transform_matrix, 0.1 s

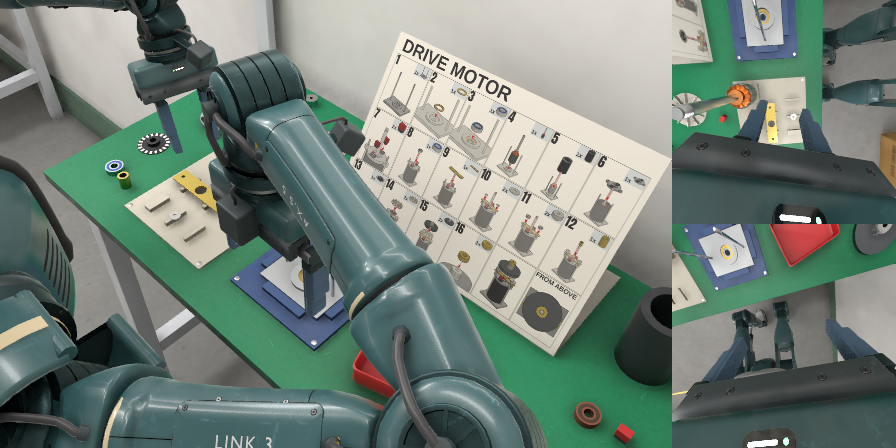R 293 -196 1072, 0 0 -100, 0 -100 0, 110. L 410 123 987, -6 -28 -96, -97 25 -2, 46. Base. Camera 39 -546 1587, 48 49 -73, 72 -70 0
right matrix: 1.000 0.000 -0.001 0.293 0.000 -1.000 0.001 -0.196 -0.001 -0.001 -1.000 1.072; gripper: 0.110
left matrix: -0.247 -0.967 -0.057 0.410 -0.925 0.253 -0.284 0.123 0.290 -0.018 -0.957 0.987; gripper: 0.046
base: 0.000 0.000 0.000

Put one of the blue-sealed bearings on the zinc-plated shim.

right matrix: 1.000 0.000 0.000 0.293 0.000 -1.000 0.000 -0.196 0.000 0.000 -1.000 1.073
left matrix: -0.146 -0.989 -0.038 0.402 -0.925 0.150 -0.350 0.174 0.352 -0.016 -0.936 0.971
